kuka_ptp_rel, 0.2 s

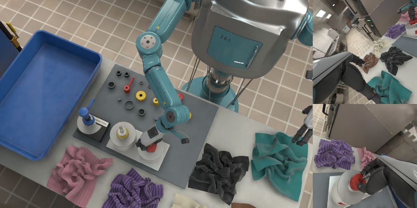R joints 84 13 -86 64 44 -91 96, 620 -145 1064, 1 -1 -100, 73 -69 1, 27, tips 15 27 124, 23 68 125, 6 70 125. L joints 85 80 -54 134 79 -89 52, 381 318 1243, 0 0 -100, -100 0 0, 96, tips 15 12 123, 21 -106 124, 4 -106 125. Torso joints 423. Base. Camera 868 -6 2198, -34 -16 -93, -43 90 0

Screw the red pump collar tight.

R: PTP_REL {A1 -0.03, A2 -0.18, A3 0.02, A4 -0.33, A5 -0.04, A6 0.08, A7 -0.12}
R: GRIP(37.1)
R: SET_thumb({thumb_x 0.5, thumb_y -3.8, thumb_z 0.1})
R: SET_index({index_x -0.1, index_y 2.3, index_z 0.1})
R: SET_middle({middle_x 0.0, middle_y 2.0, middle_z 0.0})
L: PTP_REL {A1 -0.08, A2 0.03, A3 -0.06, A4 -0.14, A5 -0.05, A6 0.12, A7 -0.14}
